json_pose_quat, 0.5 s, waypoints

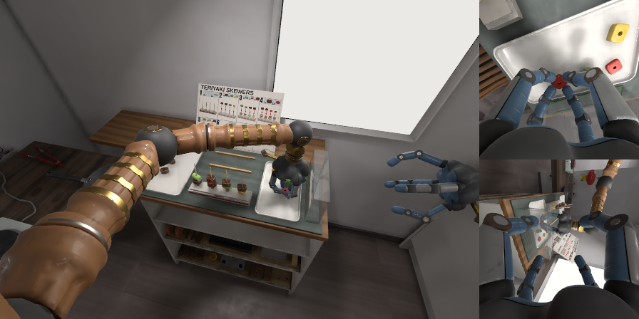R 562 -392 260, 12 94 -33, 73 14 67, 112, tips 0 -66 179, 66 0 179, 0 66 178, -66 0 178. L 672 -109 59, 1 0 -100, 94 34 1, 25, tips 0 23 178, 22 0 178, 0 -22 178, -22 0 179. Base. Head 7 45. Camera 118 5 760, 70 9 -71, 12 -99 0
{"right": {"position": [0.562, -0.392, 0.260], "rotation": [0.188, -0.359, -0.731, -0.549], "gripper": 0.112, "thumb": [0.000, -0.066, 0.179], "index": [0.066, 0.000, 0.179], "middle": [0.000, 0.066, 0.178], "ring": [-0.066, 0.000, 0.178]}, "left": {"position": [0.672, -0.109, 0.059], "rotation": [0.002, 0.576, 0.817, 0.002], "gripper": 0.025, "thumb": [0.000, 0.023, 0.178], "index": [0.022, 0.000, 0.178], "middle": [0.000, -0.022, 0.178], "ring": [-0.022, 0.000, 0.179]}, "base": [0.000, 0.000, 0.000], "head": [0.121, 0.779]}

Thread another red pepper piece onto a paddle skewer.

{"right": {"position": [0.561, -0.392, 0.261], "thumb": [0.000, -0.065, 0.179], "index": [0.066, 0.000, 0.178]}, "left": {"position": [0.652, -0.031, 0.139], "rotation": [-0.001, 0.575, 0.818, 0.002], "gripper": 0.010, "thumb": [0.000, 0.019, 0.176], "index": [0.017, 0.000, 0.176], "middle": [0.000, -0.017, 0.176], "ring": [-0.016, 0.000, 0.176]}}
